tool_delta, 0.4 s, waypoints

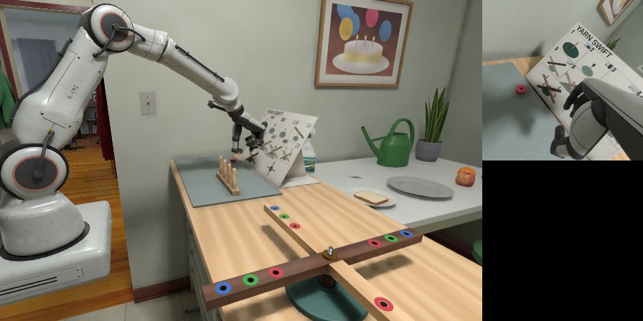R 24 273 1051, -2 100 2, 75 0 67, 27, tips 23 33 154, 23 100 156, 9 62 105, -14 57 94, -30 55 84. Base. Camera 367, 0 28 96, 100 -1 0

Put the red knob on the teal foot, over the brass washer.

R641552538499497487501t500500500i500500500m500500499r500500499l500500500 B500500500
